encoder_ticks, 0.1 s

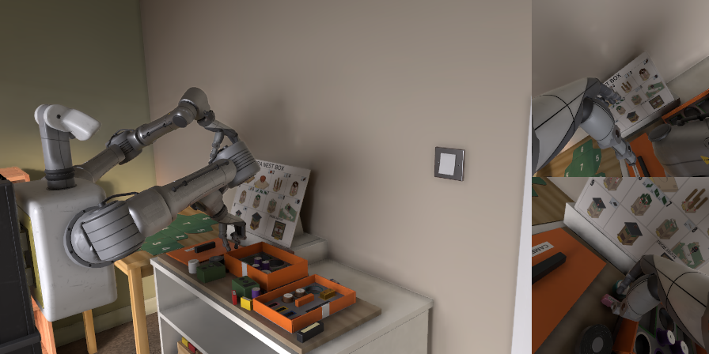R joints 106 13 -101 73 -107 58 -94, 634 166 74, 0 0 -100, 99 11 0, 9, tips 16 33 134, 17 68 135, 6 48 80, -11 43 71. L joints 88 61 -49 113 75 -98 67, 648 187 388, 0 0 -100, -100 0 0, 104, tips 9 10 133, 25 -112 135, 6 -113 135, -11 -113 131. Torso joints 627. Base. Camera -211 -1167 665, 59 78 -21, 79 -61 -4
3252,2200,897,2880,830,2705,981,9,16,33,134,17,68,135,6,48,80,-11,43,71,3046,2742,1489,3335,2898,935,2814,104,9,10,133,25,-112,135,6,-113,135,-11,-113,131,627,0,0,2048

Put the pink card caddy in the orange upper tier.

3250,2199,895,2880,825,2702,986,9,16,33,134,17,69,135,6,48,80,-11,43,72,3046,2743,1489,3335,2898,935,2814,104,9,10,133,25,-112,135,6,-113,135,-11,-113,131,627,0,0,2048
